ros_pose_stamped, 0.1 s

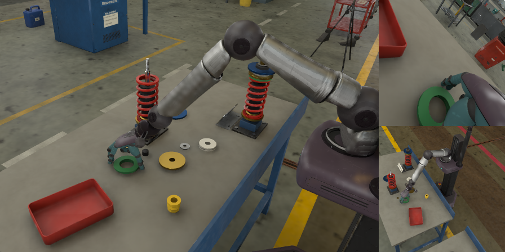R 680 218 757, 0 0 -100, 95 31 0, 96, tips 15 -11 123, 24 104 125, 6 105 126, -10 40 66, -22 39 60. Base. Camera 65 869 1502, 42 -72 -55, -84 -54 7
pose: {position: {x: 0.6799, y: 0.2177, z: 0.7566}, orientation: {x: 0.587, y: 0.810, z: 0.001, w: 0.000}}
gripper: {position: 0.0960}
thumb: {thumb_x: 0.0147, thumb_y: -0.0108, thumb_z: 0.1233}
index: {index_x: 0.0240, index_y: 0.1039, index_z: 0.1248}
middle: {middle_x: 0.0061, middle_y: 0.1048, middle_z: 0.1255}
ring: {ring_x: -0.0102, ring_y: 0.0401, ring_z: 0.0658}
little: {little_x: -0.0217, little_y: 0.0389, little_z: 0.0597}
base: {forward: 0.0000, left: 0.0000, turn_left: 0.000}

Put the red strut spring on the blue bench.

pose: {position: {x: 0.6803, y: 0.2178, z: 0.7675}, orientation: {x: 0.587, y: 0.810, z: 0.001, w: 0.000}}
thumb: {thumb_x: 0.0147, thumb_y: -0.0119, thumb_z: 0.1233}
index: {index_x: 0.0240, index_y: 0.1059, index_z: 0.1248}
middle: {middle_x: 0.0061, middle_y: 0.1068, middle_z: 0.1255}
ring: {ring_x: -0.0102, ring_y: 0.0400, ring_z: 0.0657}
little: {little_x: -0.0215, little_y: 0.0389, little_z: 0.0598}
base: {forward: -0.0001, left: 0.0001, turn_left: 0.000}
